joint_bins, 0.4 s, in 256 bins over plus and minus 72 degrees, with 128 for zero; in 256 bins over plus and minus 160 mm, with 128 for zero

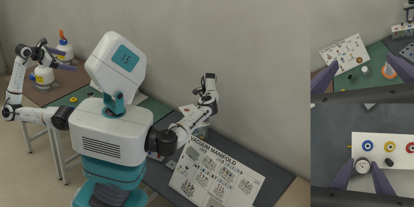R joints 94 25 -108 39 -75 83 -113, 634 -306 163, 0 0 -100, 81 58 0, 46. L joints 9 75 50 109 -73 92 -20, 410 414 506, 74 -43 -51, -59 -78 -20, 128. Torso joints 393. Base. Camera -985 -523 1416, 77 25 -59, 32 -95 2

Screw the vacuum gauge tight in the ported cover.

129 128 124 129 131 126 123 60 128 128 128 128 128 128 128 255 128 128 128 128
